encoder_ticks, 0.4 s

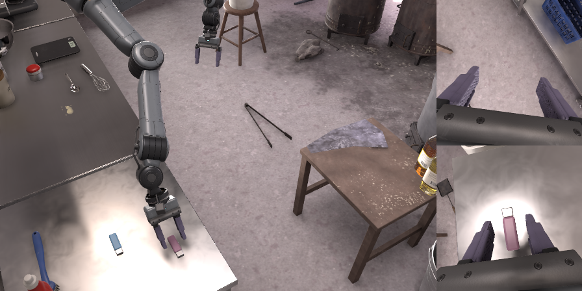R joints 58 -5 94 51 26 -27 87, 633 -530 944, 52 -24 -82, -42 -91 0, 52. L joints 14 80 -105 111 11 -6 -161, 84 338 881, 15 -40 -90, -94 -34 0, 94. Torso joints 641. Base. Camera 1157 -952 1990, -44 55 -71, 80 60 -3
2707,1994,3119,2631,2345,1740,3042,52,2204,2961,850,3307,2171,1976,216,94,641,0,0,2048

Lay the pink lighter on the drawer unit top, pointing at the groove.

2700,2023,3122,2575,2333,1760,3051,52,2204,2961,850,3307,2171,1976,216,94,641,0,0,2048
